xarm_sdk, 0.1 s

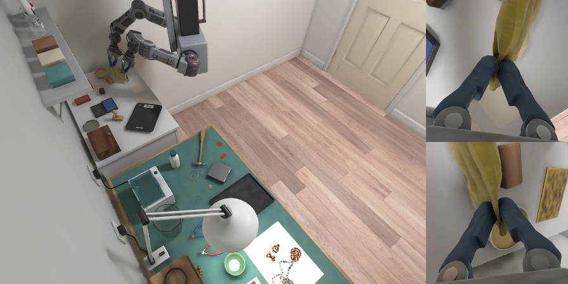R 519 -157 147, 37 46 -81, 61 54 58, 2. L 444 -66 148, 55 15 -82, -64 -57 -52, 1. Base. Camera 214 1382 1182, -15 -57 -81, -97 26 -1
right.set_servo_cartesian([518.6, -156.9, 147.0, 144.5, -4.6, 134.9])
right.set_gripper_position(23)
left.set_servo_cartesian([444.0, -65.6, 147.6, -147.6, -12.5, -56.2])
left.set_gripper_position(16)
base.move(0.0, 0.0, 0.0)

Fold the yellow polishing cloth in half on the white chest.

right.set_gripper_position(64)
left.set_gripper_position(0)
